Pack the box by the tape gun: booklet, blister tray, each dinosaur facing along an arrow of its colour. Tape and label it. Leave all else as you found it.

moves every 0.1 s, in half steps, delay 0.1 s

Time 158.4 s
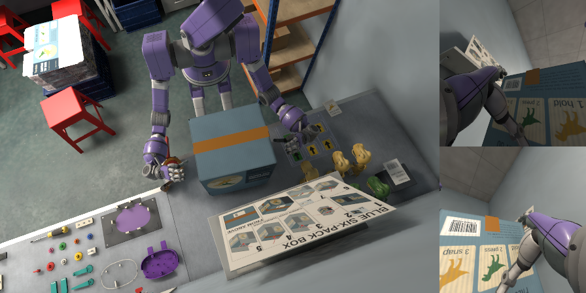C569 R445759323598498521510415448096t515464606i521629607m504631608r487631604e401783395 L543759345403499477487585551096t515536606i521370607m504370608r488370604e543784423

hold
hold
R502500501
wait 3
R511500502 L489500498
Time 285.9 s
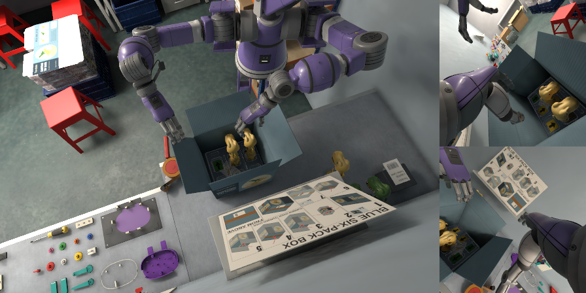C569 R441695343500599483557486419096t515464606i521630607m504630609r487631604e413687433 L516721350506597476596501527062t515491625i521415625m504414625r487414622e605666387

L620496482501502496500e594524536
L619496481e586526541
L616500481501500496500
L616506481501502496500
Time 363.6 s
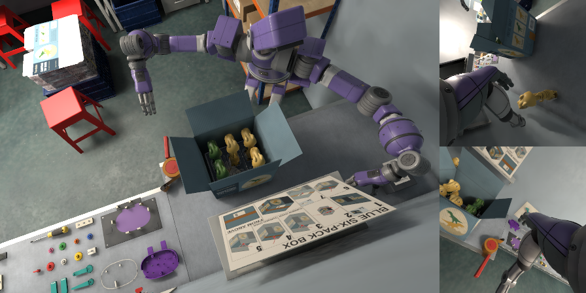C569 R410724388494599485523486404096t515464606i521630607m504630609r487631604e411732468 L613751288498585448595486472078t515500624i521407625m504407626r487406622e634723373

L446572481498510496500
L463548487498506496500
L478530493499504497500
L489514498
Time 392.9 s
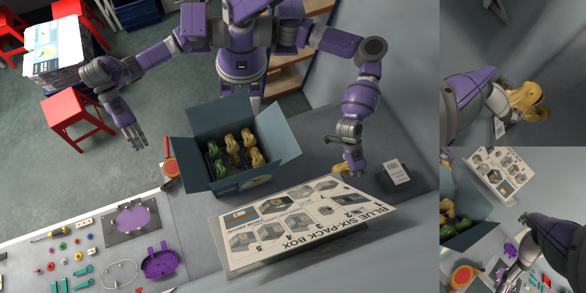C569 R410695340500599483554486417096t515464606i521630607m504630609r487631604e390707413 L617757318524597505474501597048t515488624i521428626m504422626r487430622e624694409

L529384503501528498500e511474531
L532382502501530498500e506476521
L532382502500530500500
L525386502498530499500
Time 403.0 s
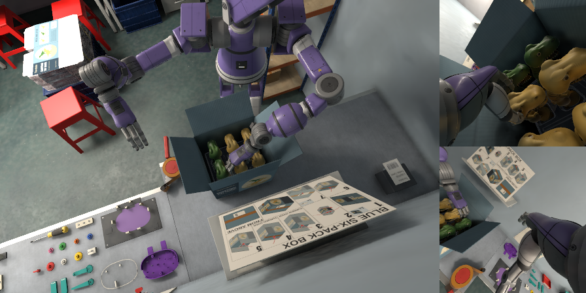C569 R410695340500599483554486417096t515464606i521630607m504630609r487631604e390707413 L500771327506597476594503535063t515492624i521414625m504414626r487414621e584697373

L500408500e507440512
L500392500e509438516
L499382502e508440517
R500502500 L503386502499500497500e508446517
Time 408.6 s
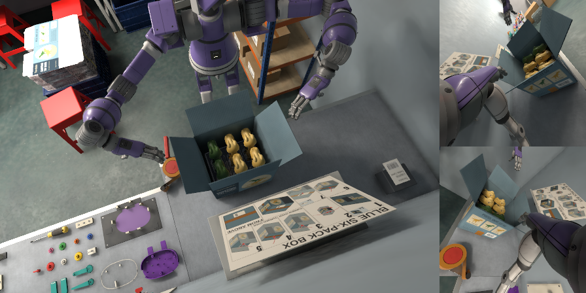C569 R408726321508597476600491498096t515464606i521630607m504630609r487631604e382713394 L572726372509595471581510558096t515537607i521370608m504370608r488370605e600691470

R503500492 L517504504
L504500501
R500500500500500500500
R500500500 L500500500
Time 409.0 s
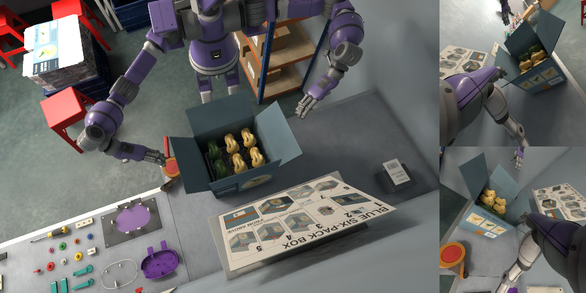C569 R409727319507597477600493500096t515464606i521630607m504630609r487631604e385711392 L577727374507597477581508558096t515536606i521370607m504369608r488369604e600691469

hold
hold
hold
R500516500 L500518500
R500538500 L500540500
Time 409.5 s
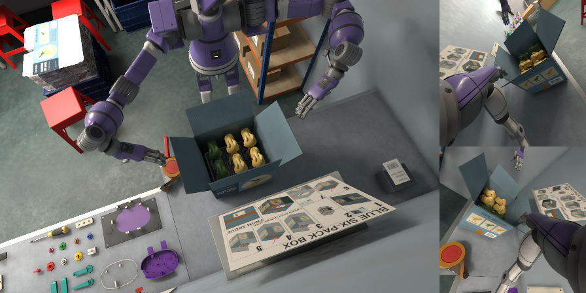C569 R409727319507597477600493500096t515464606i521630607m504630609r487631604e385711392 L577727374507597477581508558096t515536606i521370607m504369608r488369604e600691469

R500566500 L502566501
R500582500 L500582500
R504584501 L497584498e501510498
R512572503 L491570496e500504493
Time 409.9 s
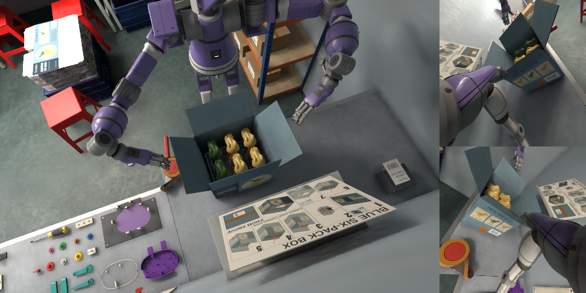C569 R409742319507597477600493500096t515464606i521630607m504630609r487631604e384719394 L577743374507597477581508558096t515536606i521370607m504369608r488369604e601694470

R529538510 L472536491e499498487
R547504517 L454504486
R565476522 L435474478
R579464526 L420462473
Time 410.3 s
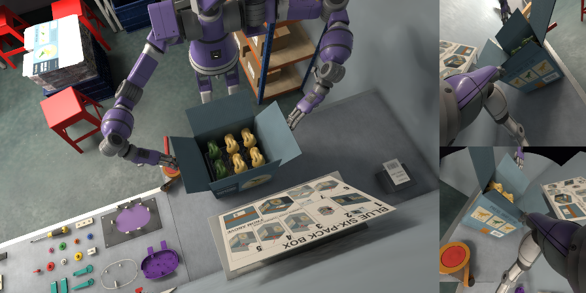C569 R417748322507597477600493500096t515464606i521630607m504630609r487631604e383725397 L569748371507597477581508558096t515536606i521370607m504369608r488369604e600694467

R587464529m501501499 L412464470e487464451
R592474532e512508493 L408474468e483460443
R588492530e515510496 L412490470e480468441
R585504528e519516496 L415504472e475472440
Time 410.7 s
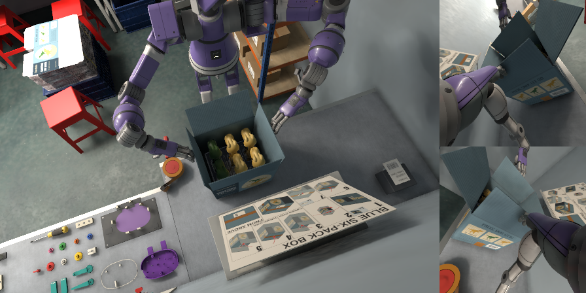C569 R436741328507597477600493500096t515464606i521628608m504630608r487631604e385728397 L550742365508597477581507558096t515536606i521371608m504370608r488369604e598687456

R582526528501498498500 L420526473i501498498
R574540526i501503498 L426540474i501497497e475500437
R563554521 L437554479i501496497e477512444
R554566517i502504497 L446564483
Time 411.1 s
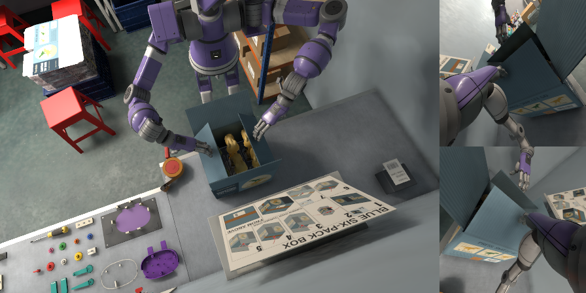C569 R453748334507597477600493500096t515464606i520627608m504631608r487631604e389733397 L533748359508597477581507558096t515536606i520373608m504369608r488369604e592683442

R542570513i502504497 L460570488i502496497
R527568511i502504498 L475568491i503497498e488538468
R513546506 L486546496e495534482
R503516502 L494516498
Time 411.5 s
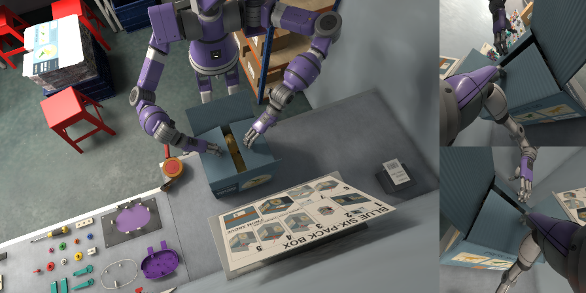C569 R461762337508597477600492501096t515464606i521632605m504631608r487631604e392741400 L525762357507597477581508558096t515536606i521368605m504369608r488369604e588688433

R491474503i501499501 L503470499i501500501
R479436506i501498501m500500501 L509432501i501501502
R473410508i501497502 L512408503
R469400511 L509398501i500502501
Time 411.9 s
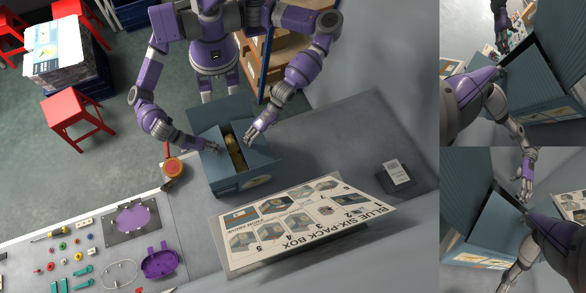C569 R458754337508597477600492501096t515464606i521632606m504631608r487631604e391739399 L526753357507597477581508558096t515536606i522368606m504369608r488369604e588687434

R469402518505496503500i501498502 L494402487504502501500i500502501e488462497
R471414529508492506500i500499501 L476418464511504502500e469462467
R473432544514486507500i499500500 L444442429515506503500i499500500
R474448560519480508500 L419464405519508503500
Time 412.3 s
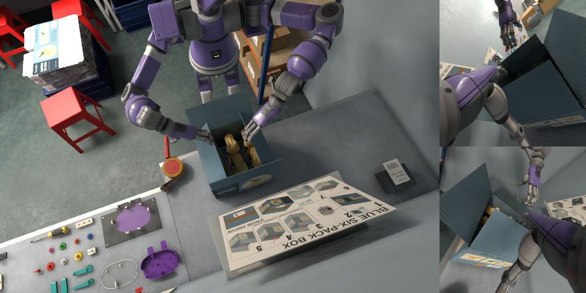C569 R452734343506598481600495505096t515464606i522629608m504631609r487631604e388729396 L523734352506598481582506557096t515536606i522370607m504369608r488369604e586680434

R478460565521480509500e486468496 L411482402521510504500
R479464568521482509500e472456503 L414488406520510506500
R482474584517484507500e453458519 L432508426516506506500
R485488605512490503500e447480537 L454536450508504503500
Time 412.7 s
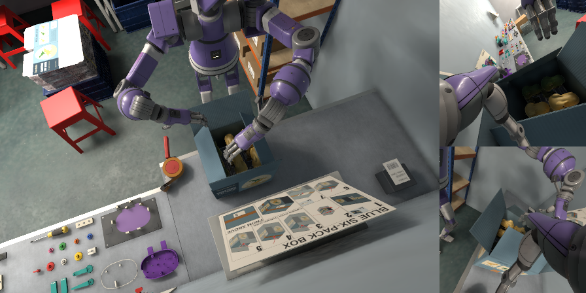C569 R447725358501600495598500518096t515464606i521630607m504631609r487631604e384721395 L504730332501600497586501551096t515536606i521370607m504369608r488369604e563681410

R489500625508494503500e438496553 L477562473504502501500
R492510634 L494578491
R494520628 L501584498
R494530614e443496575 L503582499e506538499
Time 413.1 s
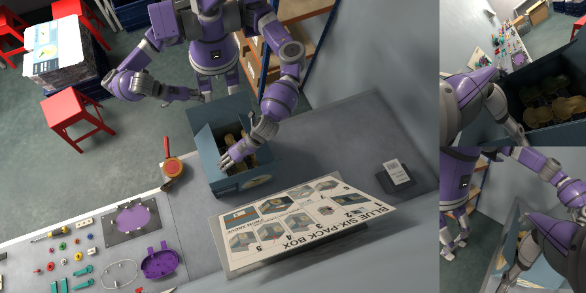C569 R444725386499600499597501522096t515464606i521630607m504631609r487631604e371718406 L499744327500600501587499549096t515536606i521370607m504369607r488369604e552690403

R495546576e456500567 L503572499m500501501e503530499
R498564539 L500562500
R501572513 L500554500m500502502
R501574503 L501550498
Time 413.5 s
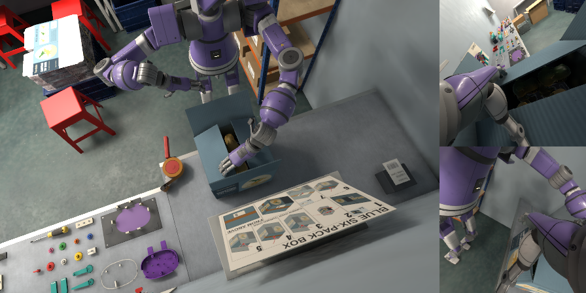C569 R443736400500600500597501522096t515464606i521630607m504631609r487631604e361717420 L499757327500600500587500550096t515537606i521370607m504368607r488369604e552697402

R500564500 L503544499i500501500m499503502
R500546500 L502534501t500499501
R501524498 L502524501
Lm500503502
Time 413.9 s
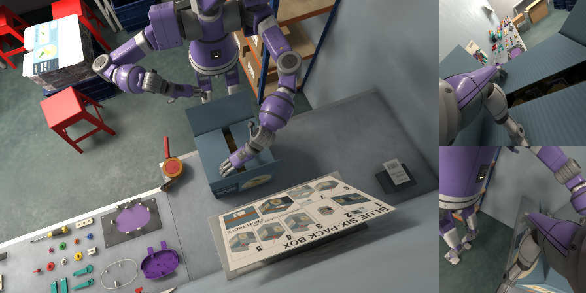C569 R443749400500600500597500522096t515464606i521630607m504631609r487631604e358718426 L499764327500600500587500550096t515537606i521371607m503369607r488369604e552702402

L503510499
Lt500499501
Lt500499502m500503503
hold
Lm500504503
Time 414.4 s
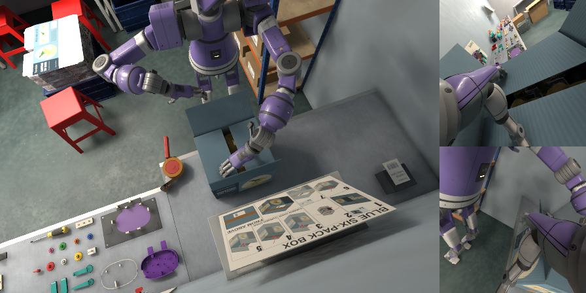C569 R443749400500600500597500522096t515464606i521630607m504631609r487631604e358718426 L499765327500600500587500550096t515537606i521371607m504369607r488369604e552702402

R499500497 Lt499499501
hold
hold
R505494489 Lt499499500
R509488475
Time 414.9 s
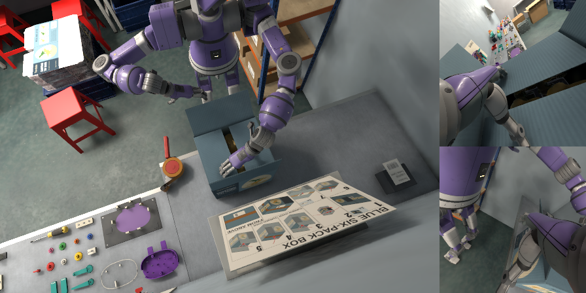C569 R443749400500600500597500522096t515464606i521630607m504631609r487631604e358718426 L499765327500600500587500550096t515536607i521371607m504369608r488369604e552702402

R514476454
R519464436
R528456415 Lm500505502
R533458400
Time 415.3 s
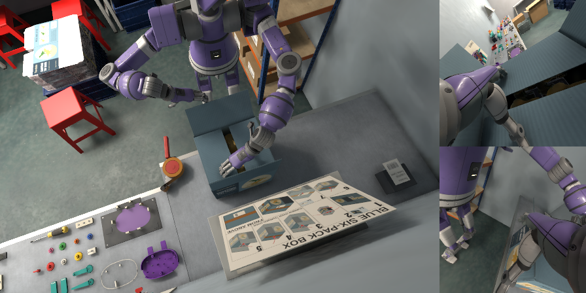C569 R446744391500600500597500522096t515464606i521630607m504631609r488631604e365725416 L499765327500600500587500550096t515537606i521371607m504369608r488369604e552703402

R535474394r498499501
R536488392
R533508397r497499501
R532528401r497499501 Lt500498502
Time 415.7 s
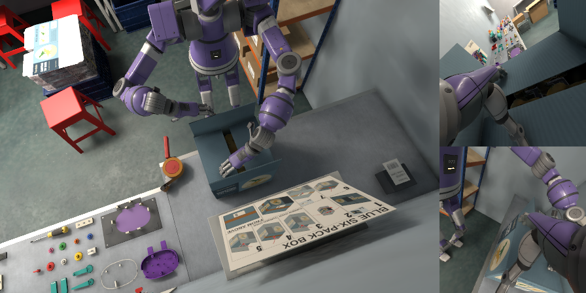C569 R453737369500600501597500523096t515464606i521630607m504631609r489631604e382727399 L499765327500600500587500550096t515537606i521371607m504369608r488369604e551702402

R528550415 Lm500504503
R523566426
R517580442r496499500
R513586458 Lm500505503
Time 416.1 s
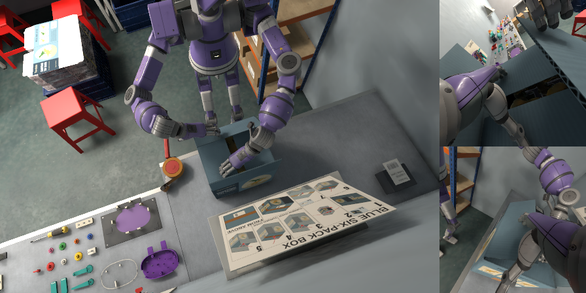C569 R459747350500600501597500523096t515464606i521630607m504631609r489631604e394729392 L499765327500600500587500550096t515537606i521371607m504369608r488369604e551702402

R508572477
R503554488
R501528496m499499500r502501500 Lt499498502
hold
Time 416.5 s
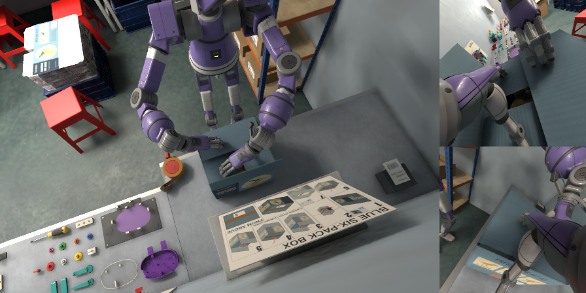C569 R461762344501600500597499523096t515464606i521630607m505632608r485630604e398734392 L499765327500600500587500550096t515537606i521371607m504370608r488369604e552702402

Rm498498501
hold
Rm497497502 L503506499
L503498499
L503484499500500500500m501505503
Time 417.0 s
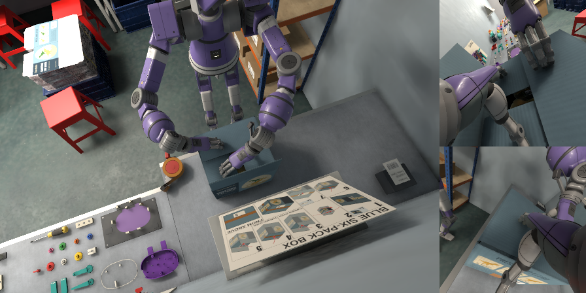C569 R461763344501600500597499523096t515464606i521630607m505632607r487631604e398734392 L499765327500600500587500550096t515536606i521371607m504370608r488369604e551702402

L506462502500496500500
Rm498496503 L512436503500492500500t500500499m500501501e518454509
L520412506500486500500t501501499m500497498e527434518
Rm498496503 L531398508500478500500m499496497e534426525
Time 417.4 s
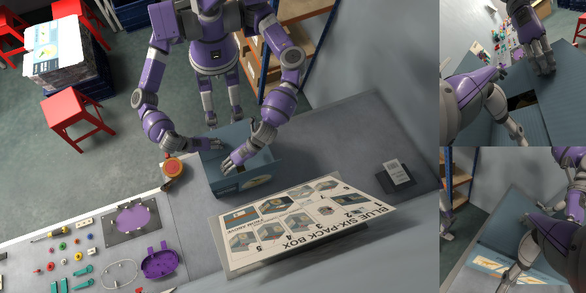C569 R461763344501600500597499523096t515464606i521630607m504631607r487631604e398734392 L501754327500600500585500553096t514535607i521371607m504373611r488369604e554697403

L535392512502472501500e535424531
L539388509502470501500t500501499e528426533
Rm499496502 L544406503500470500500m500499500e521438531
R500502500 L549432492501470498500
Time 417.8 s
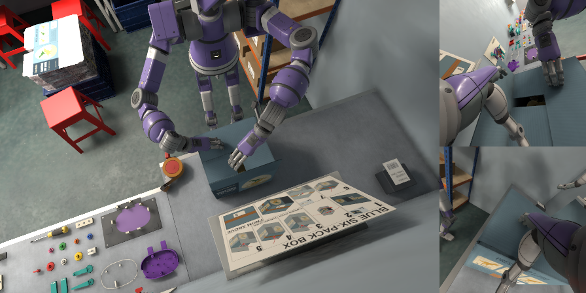C569 R461763344501600500597499523096t515464606i521630607m503631608r487631604e398734392 L509730329500600499572501570096t515536606i521371607m504370608r488369604e561681409

L560464475503466499500
Rm499496502 L560496463502468501500
L555520465500472500500
Rm499496502 L542536473498478499500
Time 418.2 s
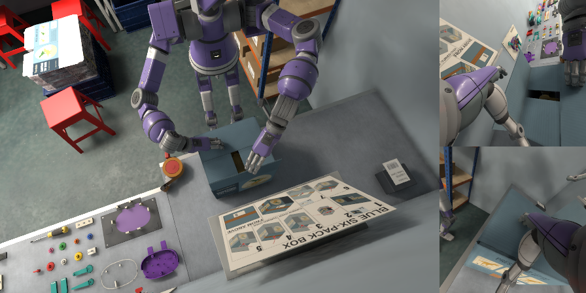C569 R461763344501600500597499523096t515464606i521630607m504631608r487631604e398734392 L521725324499600500553500585096t515536606i521371607m504369608r488369604e563675412

L523552487498488499500
L508566498e507518497
L499560509
L493542517
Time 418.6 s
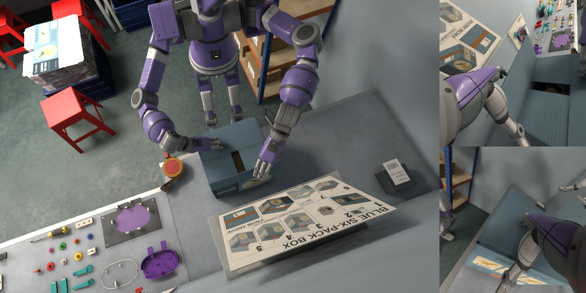C569 R461763344501600500597499523096t515464606i521630607m504630608r487631604e398734392 L526736322500600500546500589096t515536606i521371607m504369608r488369604e564679412

L489526531
Rm500496503 L486514543
L482514555
L481520562
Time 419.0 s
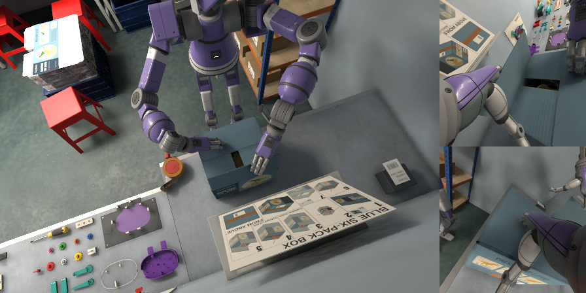C569 R461763344501600500597499523096t515464606i521630607m504630608r487631604e398734392 L523741330500600499546501589096t515536606i520369606m504369608r488369604e568678415

L480528559i501501502
L481536557i502502503e524508518
Rm499496502 L483544551e526524512
L484554545i505507506e518526505
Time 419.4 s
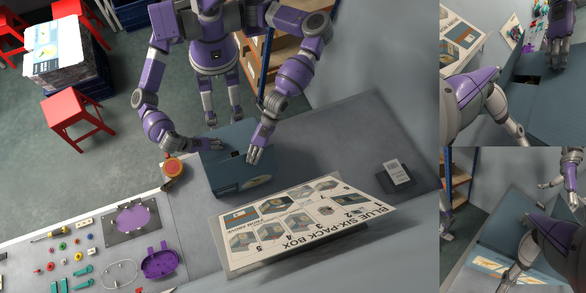C569 R461763344501600500597499523096t515464606i521630607m504630609r487631604e398734392 L519747342499600499545501589096t515536606i518365603m504369608r488369604e573675420

L488562535i505508506e514536500
Rm500497502 L489564527i505508506e509542494
L493554517i504508505
L495540511i504507505
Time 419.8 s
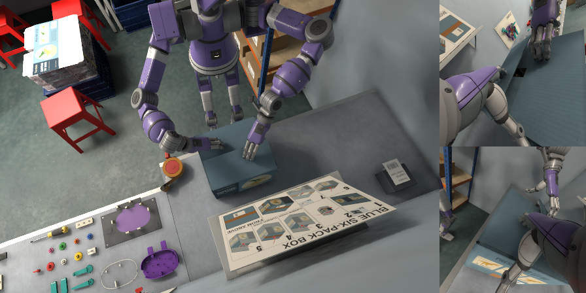C569 R461763344501600500597499522096t515464606i521630607m504630608r487631604e398734392 L517759349499600499545502589096t515536606i521369607m504369608r488369604e577682421

L498522506m501501500
hold
Rm500497501 L500506500i501504502
Lm501502501
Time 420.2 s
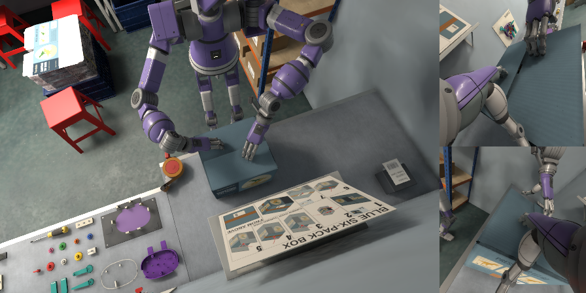C569 R461763344501600500597499522096t515464606i521630607m504630608r487631604e398734392 L517762350499600499546501589096t515536606i523371608m504369607r488369604e577685421

R499500502 L500504500i500503502
R499490502 L500496500
R499478502 L500482500
R499460502 L501462498i499502501m500502501
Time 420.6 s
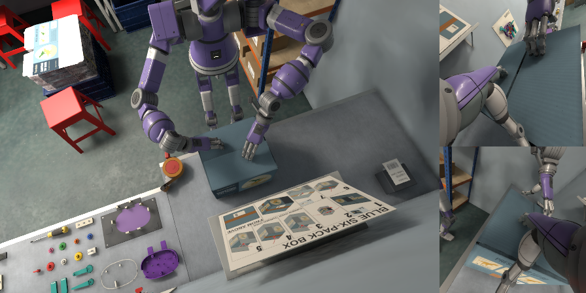C569 R461761344501600500597500522096t515464606i521630607m504630608r487631604e398734392 L517761350499600499546501589096t515536606i522372608m505370608r488369604e577685421

R499444502m500498502 L501446498m500500501
R500426500 L500430500m499499500
R500414500e502456482 L500414500i500501501e499458516
R494412508m500501499 L498404499499500502500e498454521
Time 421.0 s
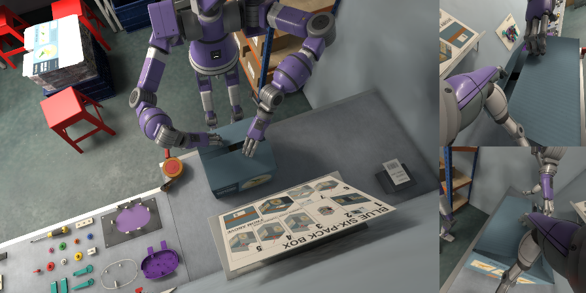C569 R461748344500600500597500522096t515464606i521630607m504628610r487631604e398729390 L517747350500600500546501589096t515536606i521372608m504370609r488369604e578680423

R483418518503498499500m500502499 L495400497493500503500
R466444537504496498500 L491406496487498506500i500498499
R447472554502494497500m500501499 L484416494481498511500i500498498
R428500568504492498500 L478430493474498514500i500498498
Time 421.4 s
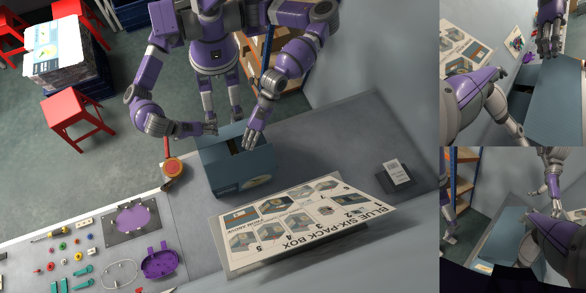C569 R456733350501600501597499524096t515464606i521630607m504630609r487631604e395721388 L515726349496600492545509589096t515536606i521372608m504370608r488369604e578671428

R418516575504492498500 L475438491468498515500e510488521
R416522571504492498500 L476444493468498515500e513494521
R422522563506492499500 L477450494471498514500e510500514
R441518545506492499500 L484464494478498512500
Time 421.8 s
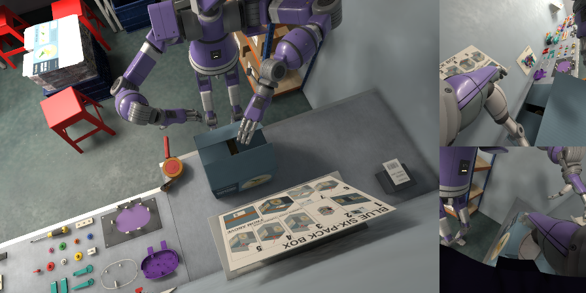C569 R438735365503600503595497530096t515464606i521630607m504630608r487631604e379724401 L509712346486594470541534585096t515536606i521370607m504370608r488369604e581669433

R463512526 L491476496486500507500
R479508513 L496490495492500504500
hold
hold
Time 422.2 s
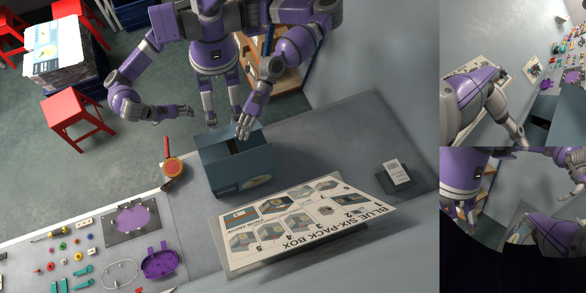C569 R431738371503600504594496533096t515464606i521630607m504630608r487631604e370724409 L507708345481590461539544581096t515536606i521370607m504370608r488369604e582670434

hold
hold
hold
R500502500
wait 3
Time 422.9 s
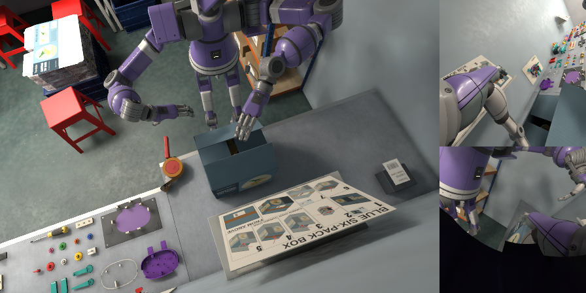C569 R431738371503600505594496533096t515464606i521630607m504630608r487631604e370724409 L507708345481590461539544581096t515536606i521370607m504370608r488369604e582671434

B498501505
B494503519
R501500503 B488506536
B483509550
B480510556
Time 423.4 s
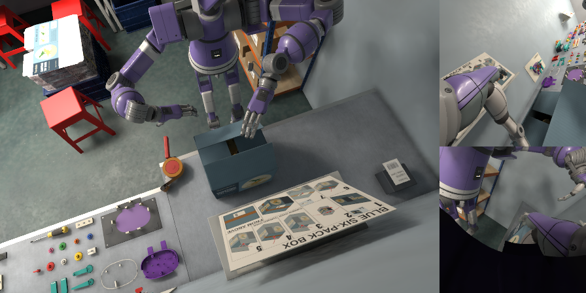C569 R437738370503600505593495538096t515464606i521630607m504630608r487631604e374724406 L515708349483590460534543583096t515536606i521370607m504370608r488369604e585671442

B482509551
B486507540
B493503521
hold
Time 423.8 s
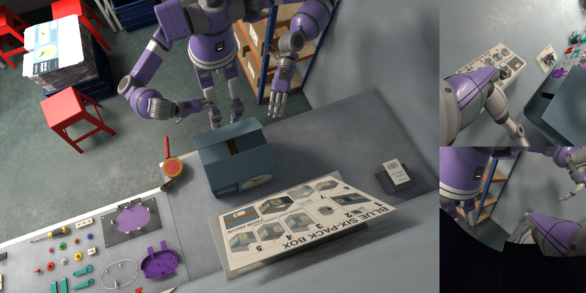C569 R455738376502600505586496551096t515464606i521630607m504630608r487631604e387724400 L535708367489590457521544587096t515536606i521370607m504370608r488369604e590671468

hold
hold
hold
hold
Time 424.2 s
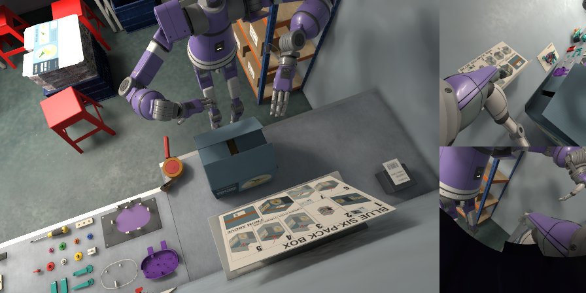C569 R456738375502600505585496552096t515464606i521630607m504630608r487631604e388724400 L536708366490590458520543588096t515536606i521370607m504370608r488369604e590671469

hold
hold
R496516499497502501500
R490534501493502503500
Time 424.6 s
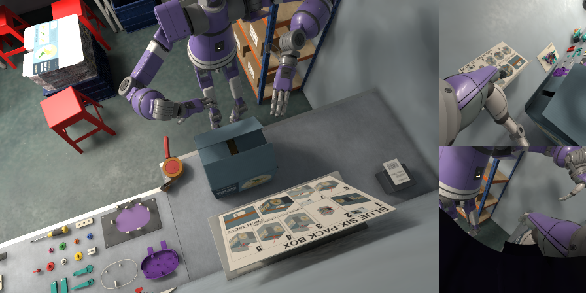C569 R456738375502600505585496552096t515464606i521630607m504630608r487631604e388724400 L536708367490590458520544588096t515536606i521370607m504370608r488369604e590671469

R483556501491504506500
R477578499487508508500
R471596497483510508500
R467604499482508509500
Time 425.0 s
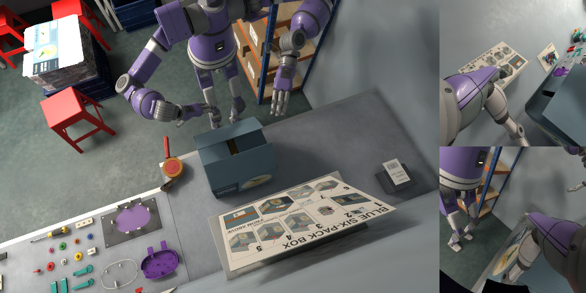C569 R452750375498600498587503549096t515464606i521630607m504630608r487631604e382725406 L536708367490590458520544588096t515536606i521370607m504370608r488369604e590671470

R457608500481508514500
R450602500482508517500
R440594501485506519500
R431588502488504521500
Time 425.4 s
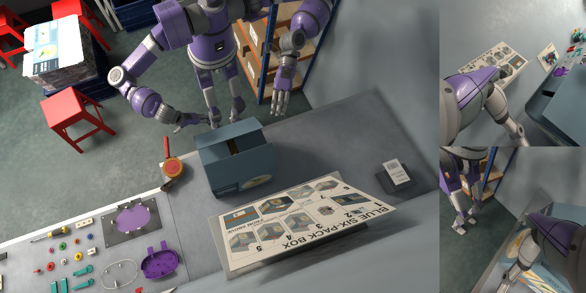C569 R443773374487598485589518542096t515464606i521630607m504630608r487631604e373723415 L536708367490590458520544588096t515536606i521370607m504370608r488369604e590671470

R424588502489504524500
R422586501489506524500
R421584503489506524500
R427580502488506526500
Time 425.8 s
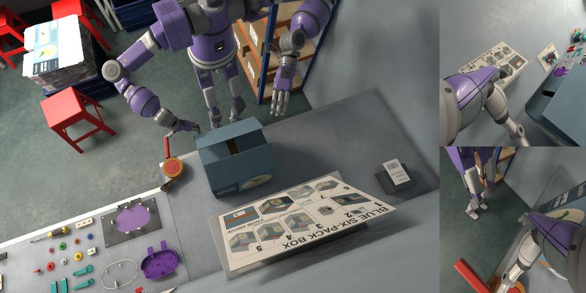C569 R426793374470593478586536536096t515464606i521630607m504630608r487631604e369719420 L536708367490590458520544588096t515536606i521370607m504370608r488369604e590671470

R433570499489510531500
R441558494492514538500
R453538488493520543500
R462522484494526549500
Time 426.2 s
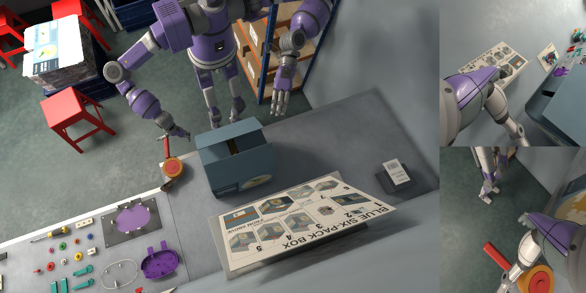C569 R410808374448581474577558527096t515464606i521630607m504630608r487631604e369723422 L536708367490590458520544588096t515536606i521370607m504370608r488369604e590671470

R471512483494526549500
R478506483494524544500
R487502487496520535500
R494502491496514524500
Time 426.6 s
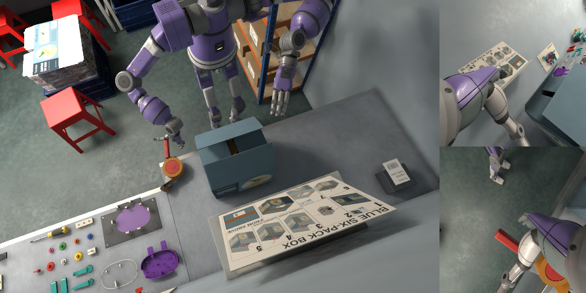C569 R401810371419557484555583511096t515464606i521630607m504630608r487631604e377737419 L536708367490590458520544588096t515536606i521370607m504370608r488369604e590671470

R496500495
hold
R500498500
hold
